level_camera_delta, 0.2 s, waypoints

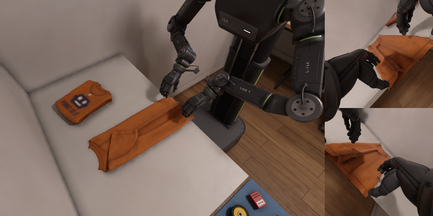R 35 688 624, -16 97 -19, -63 -25 -74, 57, tips 13 5 105, 17 74 105, 3 74 106, -11 75 102, -23 76 91. L 123 688 509, -23 97 -11, 88 25 41, 57, tips 13 -5 104, 17 -74 105, 3 -74 105, -11 -74 102, -23 -76 91. Base. Camera 738, -1 79 61, 100 1 0

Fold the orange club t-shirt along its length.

R512496509487500511499t500500500i500499500m500500500r500500500l500500500 L512496510493500515499t500500500i500500500m500500500r500500500l499500500 B500500500
